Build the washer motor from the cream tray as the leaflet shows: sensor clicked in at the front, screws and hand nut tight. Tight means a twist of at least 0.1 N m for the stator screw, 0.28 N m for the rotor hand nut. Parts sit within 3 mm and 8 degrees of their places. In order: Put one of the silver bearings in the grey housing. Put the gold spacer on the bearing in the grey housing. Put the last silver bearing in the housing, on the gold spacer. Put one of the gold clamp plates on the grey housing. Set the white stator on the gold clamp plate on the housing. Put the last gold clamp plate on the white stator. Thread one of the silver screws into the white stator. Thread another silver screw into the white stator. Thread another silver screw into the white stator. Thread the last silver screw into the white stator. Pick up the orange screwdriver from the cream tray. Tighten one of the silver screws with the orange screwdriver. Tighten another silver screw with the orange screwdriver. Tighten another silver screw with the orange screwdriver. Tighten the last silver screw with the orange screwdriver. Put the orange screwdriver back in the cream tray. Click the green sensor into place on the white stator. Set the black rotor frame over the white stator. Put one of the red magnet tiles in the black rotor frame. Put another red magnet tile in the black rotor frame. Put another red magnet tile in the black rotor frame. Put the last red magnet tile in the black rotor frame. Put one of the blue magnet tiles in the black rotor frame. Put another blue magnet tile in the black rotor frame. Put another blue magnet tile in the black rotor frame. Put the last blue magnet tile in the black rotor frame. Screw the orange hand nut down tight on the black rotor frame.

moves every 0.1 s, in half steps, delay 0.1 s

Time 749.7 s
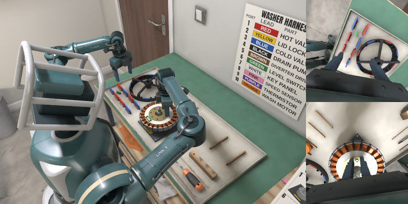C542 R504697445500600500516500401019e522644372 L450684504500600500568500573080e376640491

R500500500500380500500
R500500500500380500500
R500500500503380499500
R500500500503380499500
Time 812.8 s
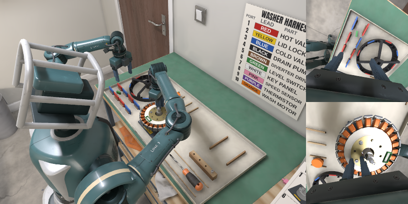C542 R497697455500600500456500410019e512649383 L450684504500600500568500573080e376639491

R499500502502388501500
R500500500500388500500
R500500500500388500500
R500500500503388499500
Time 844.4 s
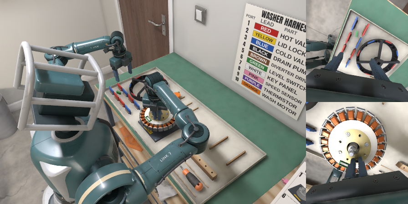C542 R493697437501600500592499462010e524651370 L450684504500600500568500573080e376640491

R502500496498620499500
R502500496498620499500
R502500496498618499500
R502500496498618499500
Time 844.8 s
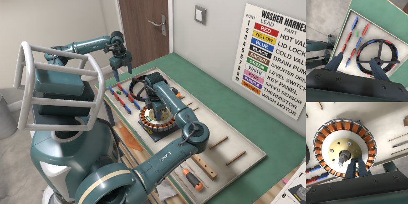C542 R493697437501600500530500405010e524650370 L450684504500600500568500573080e376640491

R502500496498620499500
R502500496496620500500
R502500496496620500500
R500500496498620499500
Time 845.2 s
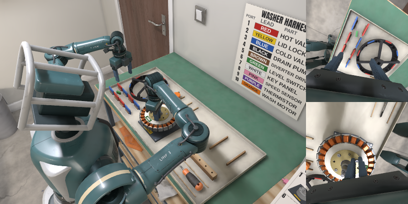C542 R493697437501600499446500416010e524650370 L450684504500600500568500573080e376640491

R500500496498620499500e500502500
R500500496498620499500
R500500496496620498500
R500500496496620500500
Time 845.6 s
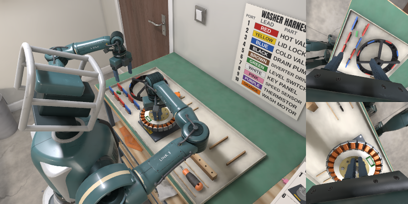C542 R493697437500600499401500487010e524649370 L450684504500600499568500573080e376640491

R499500497497618501500
R499500497498620499500
R499500497498620499500
R499500497498620499500
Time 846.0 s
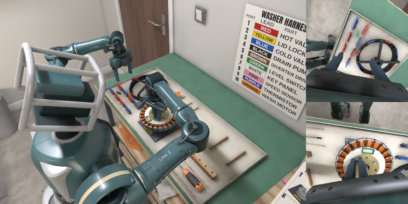C542 R493697437500600499426500568010e524648370 L450684504500600500568500573080e376640491

R499500497498618499500
R501502498497620501500e499500502
R501502498497618501500
R501502498496620500500
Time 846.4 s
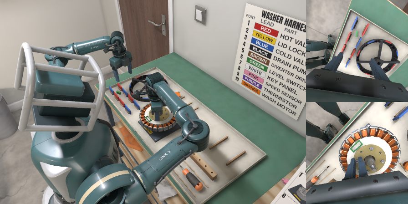C542 R493697437499600500505500600010e525647369 L450684504500600500568500573080e376640491

R501502498496612498500
R501502498498572499500
hold
hold
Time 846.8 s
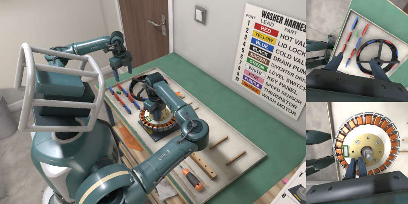C542 R493697437500600500571500571010e524646369 L450684504500600500568500573080e376640491

hold
R501500498500500500510
R501500498500500500509
hold
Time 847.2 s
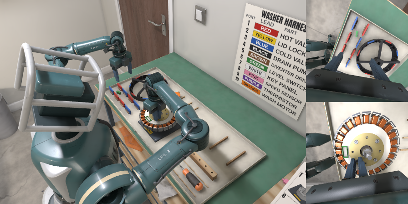C542 R493697437500600500572500569014e524646369 L450684504500600500568500573080e376640491

hold
R500500500500472500500
R500500500500426500500
R498500499500392500500
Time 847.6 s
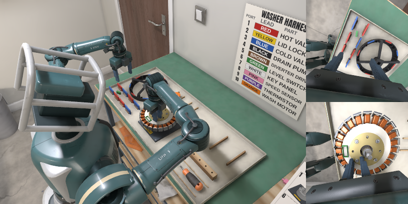C542 R493697437500600500567500574019e525646369 L450684504500600500568500573080e376640491

R498500499500380500500
R500500500502378501500
R500500500502378501500
R501500498502380501500
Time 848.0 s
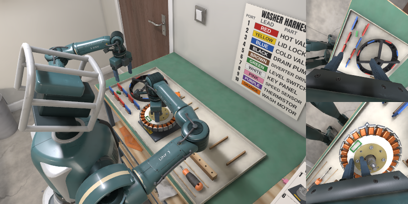C542 R493697437499600500490500600019e524648369 L450684504500600500568500573080e376640491

R501500498503380499500
R503500499503380499500
R500500500500378500500
R500500500500380500500
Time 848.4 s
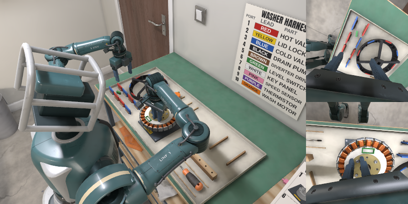C542 R493697437500600500417500555019e525649369 L450684504500600500568500573080e376640491

R500500500502380501500
R502500501502378501500
R502500501502378501500
R500502500502380501500
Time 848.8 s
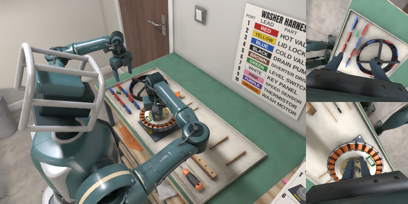C542 R493697437500600499405500470019e524650370 L450684504500600500568500573080e376640491

R500502500502380501500
R500500500502380501500
R499498502502380501500
R499500502502380501500
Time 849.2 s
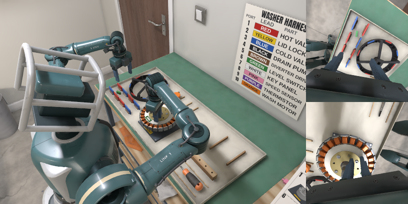C542 R493698437500600500463500407019e525651370 L450684504500600500568500573080e376640491

R500500500502380501500
R500500500500378500500
R500500500501378498500
R500500500502378501500
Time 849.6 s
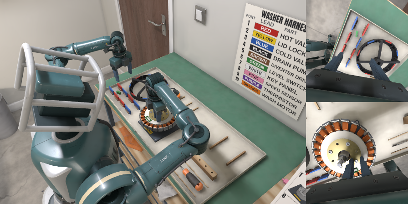C542 R493697437500600499548500412019e525652370 L450684504500600500568500573080e376640491

R500500500502380501500
R500500500502380501500
R498500499500378500500
R500500500500406500500
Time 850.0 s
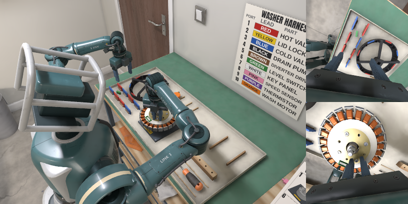C542 R493697437500600500598500482019e525652370 L450684504500600500568500573080e376640491

R500500500500454500500
hold
hold
R500500500500500500482
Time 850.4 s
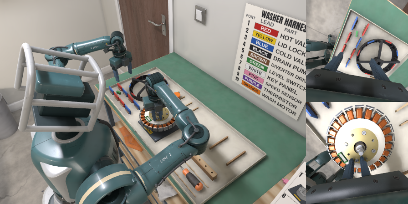C542 R493697437500600499597500525019e524652370 L450684504500600500568500573080e376640491

hold
hold
hold
R500500500500508500500
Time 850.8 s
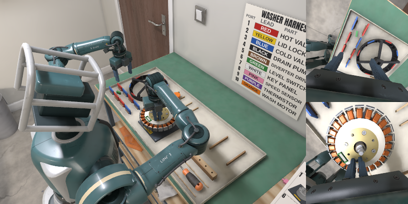C542 R493697437500600499597500525010e524652370 L450684504500600500568500573080e376640491

R500500500500550500500
R500500500500594500500
R500500500500616500500
R500500500498620499500
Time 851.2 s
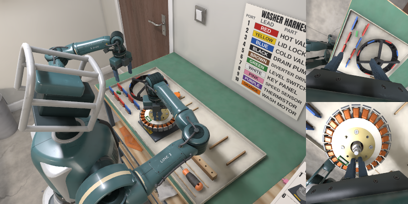C542 R493697437500600500600500490010e525652370 L450684504500600500568500573080e376640491

R500500500497620501500
R500502500499622502500
R502502501500622500500
R502502501498620499500
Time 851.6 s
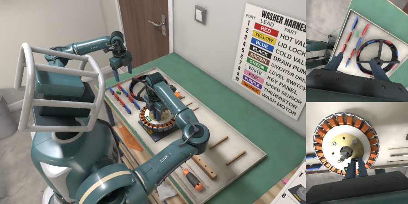C542 R493697437499600500555501417010e525651370 L450684504500600500568500573080e376640491

R502502501498622499500
R502502501498622499500
R502502501498620499500
R503502499497620501500
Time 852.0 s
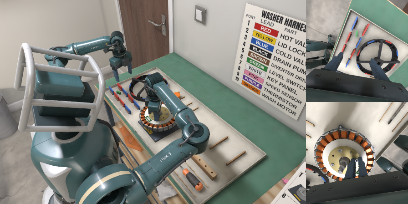C542 R493698437500600501470501405010e525650370 L450684504500600500568500573080e376640491

R503502499499622502500
R503502499498620499500
R503502499498620499500e498502504
R503502499497622501500
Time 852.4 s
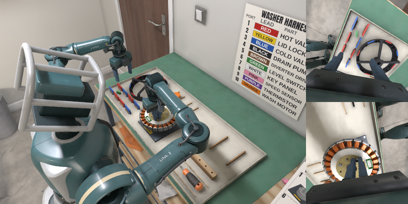C542 R493698438500600501407501463010e524649370 L450684504500600500568500573080e376640491

R503502499499622502500
R501502498498622499500
R502502496498620499500
R502502496497620501500
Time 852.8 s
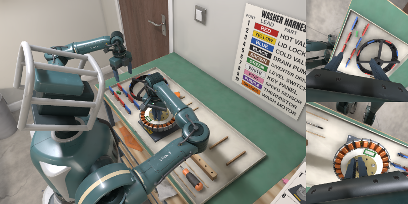C542 R493698438501600501413500549010e524649370 L450684504500600500568500573080e376640491

R501502498497620501500
R501502498497622501500
R501502498498620499500
R499502497498620499500
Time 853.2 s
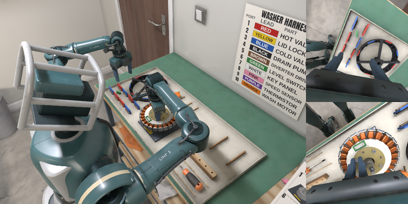C542 R493698437501600500483500599010e524648370 L450684504500600500568500573080e376640491

R499502497498622499500
R499502497499614502500
R501502498499572502500
hold
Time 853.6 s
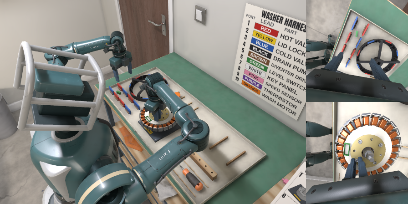C542 R493698437501600500564499577010e524647369 L450684504500600500568500573080e376640491

R500502500
hold
R500502500498500499510
R500502500498500499509
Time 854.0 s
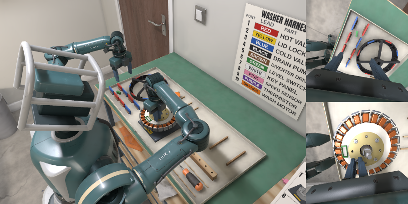C542 R493698437500600500573500568010e525647369 L450684504500600500568500573080e376640491

hold
hold
R500502500500490500500
R502502501502450501500
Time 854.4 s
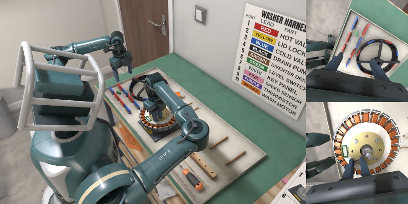C542 R493698437501600499573500569019e524647369 L450684504500600500568500573080e376640491

R499502502501406503500
R499500502501382503500
R498500504502376501500
R499500502502378501500
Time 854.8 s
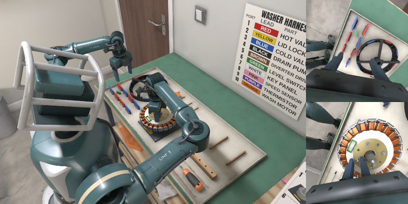C542 R494698437500600500514500599019e525648369 L450684504500600500568500573080e376640491

R497500501502378501500
R500500500502378501500
R500500500502378501500
R499500502502380501500
